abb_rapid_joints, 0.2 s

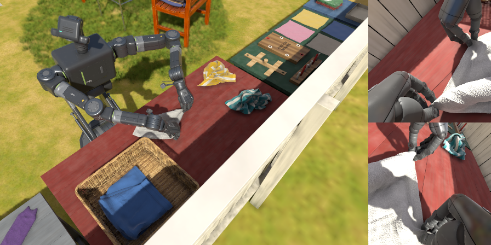R joints 91 -13 -71 25 93 -64 -47, 636 144 801, 0 0 -100, 21 98 0, 1, tips 14 37 125, 21 54 127, 2 52 127, -13 48 122, -28 49 110. L joints 100 68 -93 108 66 -56 40, 549 312 824, 0 0 -100, -99 13 0, 0, tips 18 -42 125, 24 -59 126, 2 -52 127, -13 -47 122, -27 -50 109. Torso joints 174. Base. Camera 1265 -360 1951, -45 42 -79, 67 74 2
T_ROB_R: MoveAbsJ [91.2,-13.4,-71.0,24.9,93.4,-63.6,-47.2], vmax, fine, tool0;
T_ROB_R: g_MoveTo 1.4;
T_ROB_R: Set_thumb [13.7,36.8,125.3];
T_ROB_R: Set_index [21.2,54.1,126.7];
T_ROB_R: Set_middle [2.0,52.2,126.7];
T_ROB_R: Set_ring [-12.8,47.7,122.2];
T_ROB_R: Set_little [-28.0,49.0,109.6];
T_ROB_L: MoveAbsJ [99.5,67.8,-93.4,108.1,65.7,-56.3,40.3], vmax, fine, tool0;
T_ROB_L: g_MoveTo 0.0;
T_ROB_L: Set_thumb [17.8,-42.4,124.7];
T_ROB_L: Set_index [24.0,-59.0,125.6];
T_ROB_L: Set_middle [2.4,-51.7,126.7];
T_ROB_L: Set_ring [-12.8,-47.5,122.0];
T_ROB_L: Set_little [-27.1,-50.0,109.5];
Set_torso [174.4];
Set_base [0.0,0.0,0.0];

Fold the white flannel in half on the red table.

T_ROB_R: MoveAbsJ [93.9,-8.5,-78.8,34.7,98.5,-61.4,-38.7], vmax, fine, tool0;
T_ROB_R: g_MoveTo 0.0;
T_ROB_R: Set_thumb [20.3,77.0,104.1];
T_ROB_R: Set_index [18.7,29.1,114.8];
T_ROB_R: Set_middle [5.0,38.2,119.3];
T_ROB_R: Set_ring [-12.6,47.1,121.9];
T_ROB_R: Set_little [-27.9,48.9,109.6];
T_ROB_L: MoveAbsJ [101.0,68.2,-92.7,108.8,67.0,-58.0,39.8], vmax, fine, tool0;
T_ROB_L: Set_thumb [19.7,-78.9,104.3];
T_ROB_L: Set_index [20.1,-39.4,116.6];
T_ROB_L: Set_middle [4.6,-38.5,119.0];
T_ROB_L: Set_ring [-12.8,-47.9,121.9];
